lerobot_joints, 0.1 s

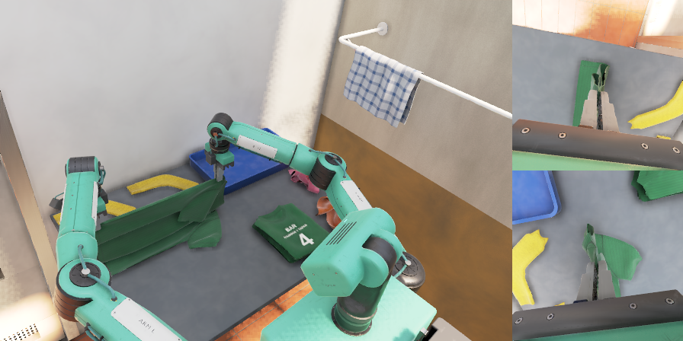R joints 96 25 -83 60 -91 101 -52, 755 -212 197, 0 0 -100, -100 5 0, 4. L joints 104 21 -103 50 -75 93 -65, 783 224 197, 0 0 -100, 100 -5 0, 4. Torso joints 536. Base. Camera -117 493 1100, 55 -57 -61, -66 -74 9
{"right_j1.pos": 96.0, "right_j2.pos": 25.1, "right_j3.pos": -82.7, "right_j4.pos": 59.7, "right_j5.pos": -90.8, "right_j6.pos": 101.1, "right_j7.pos": -52.4, "right_grip.pos": 4, "left_j1.pos": 104.3, "left_j2.pos": 21.1, "left_j3.pos": -102.8, "left_j4.pos": 49.5, "left_j5.pos": -75.2, "left_j6.pos": 92.8, "left_j7.pos": -65.4, "left_grip.pos": 4, "t1.pos": 535.8, "forward.pos": 0.0, "left.pos": 0.0, "turn_left.pos": 0.0}

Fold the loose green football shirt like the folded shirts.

{"right_j1.pos": 95.8, "right_j2.pos": 27.8, "right_j3.pos": -82.4, "right_j4.pos": 66.0, "right_j5.pos": -90.7, "right_j6.pos": 100.8, "right_j7.pos": -48.9, "right_grip.pos": 6, "left_j1.pos": 105.4, "left_j2.pos": 24.8, "left_j3.pos": -102.9, "left_j4.pos": 57.5, "left_j5.pos": -75.9, "left_j6.pos": 91.4, "left_j7.pos": -61.3, "left_grip.pos": 5, "t1.pos": 535.7, "forward.pos": 0.0, "left.pos": 0.1, "turn_left.pos": 0.0}
